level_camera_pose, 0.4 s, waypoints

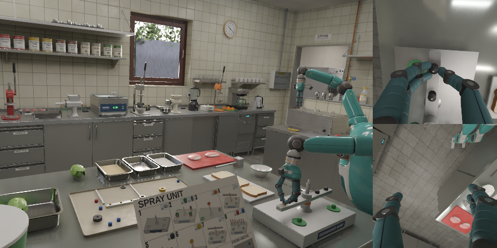R 831 196 2046, 0 100 0, -30 0 -95, 126, tips 0 -75 146, 12 74 147, -12 74 147. L 439 503 1082, -13 98 -14, -56 5 83, 11, tips 0 14 145, 12 -15 147, -12 -13 147. Base. Camera 640, 1 19 98, 100 -6 0
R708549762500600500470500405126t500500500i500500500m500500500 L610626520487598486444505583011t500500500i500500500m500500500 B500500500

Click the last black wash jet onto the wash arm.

L609626520488598486444505583000t500493497i500505499m500506498
